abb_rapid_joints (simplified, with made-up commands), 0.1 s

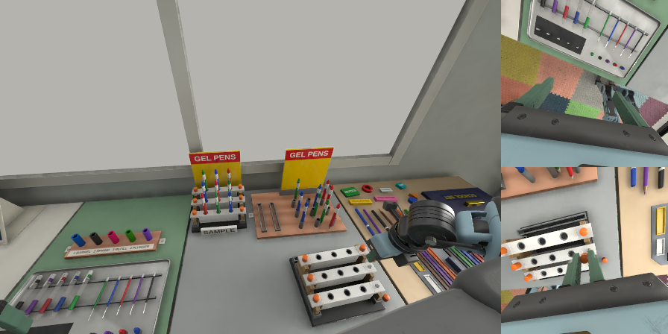R joints 89 96 -102 132 -116 62 -132, 297 -435 131, 21 -1 -98, -10 -100 -1, 15. L joints 108 83 -98 129 -91 88 -135, 326 382 237, 1 0 -100, 0 -100 0, 110. Torso joints 501. Base. Head -16 36. Camera 119 -24 648, 78 -22 -59, -27 -96 0
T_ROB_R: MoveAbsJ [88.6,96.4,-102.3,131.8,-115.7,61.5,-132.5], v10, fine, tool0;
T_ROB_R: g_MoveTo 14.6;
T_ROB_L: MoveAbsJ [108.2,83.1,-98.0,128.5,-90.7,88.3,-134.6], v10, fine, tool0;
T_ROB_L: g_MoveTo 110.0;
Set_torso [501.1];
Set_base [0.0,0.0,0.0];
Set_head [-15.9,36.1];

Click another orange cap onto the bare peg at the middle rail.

T_ROB_R: MoveAbsJ [86.6,96.2,-103.9,130.5,-118.1,58.5,-132.0], v150, fine, tool0;
T_ROB_R: g_MoveTo 0.0;
Set_head [-16.0,36.2];
